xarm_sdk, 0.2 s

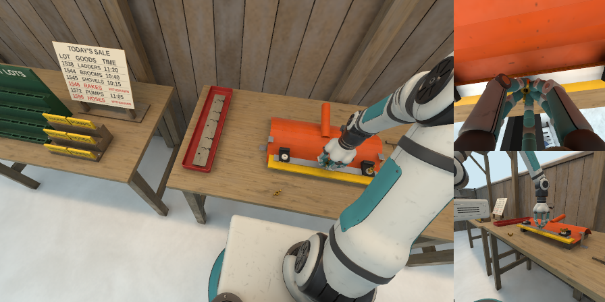R 482 -128 95, 0 0 -100, -89 -46 0, 9, tips 0 -20 147, 11 -3 146, 5 6 145, -6 7 146, -17 -5 147. Base. Camera 9 200 833, 52 10 -85, 20 -98 0
arm.set_servo_cartesian([482.0, -128.2, 94.7, 179.8, 0.0, -62.8])
arm.set_gripper_position(47)
arm.move_thumb(0.0, -20.1, 146.8)
arm.move_index(10.9, -3.5, 146.4)
arm.move_middle(4.8, 5.9, 145.3)
arm.move_ring(-6.2, 7.2, 146.4)
arm.move_little(-16.6, -5.2, 146.8)
base.move(0.0, 0.0, 0.0)

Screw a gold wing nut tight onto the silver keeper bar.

arm.set_servo_cartesian([480.6, -126.2, 94.0, 179.8, 0.0, -87.2])
arm.set_gripper_position(1)
arm.move_thumb(0.0, -8.2, 140.7)
arm.move_index(-4.6, 3.0, 136.4)
arm.move_middle(-3.6, -5.0, 136.6)
arm.move_ring(3.6, -5.6, 136.4)
arm.move_little(-0.5, -7.6, 138.8)
base.move(0.1, -0.1, 0.0)
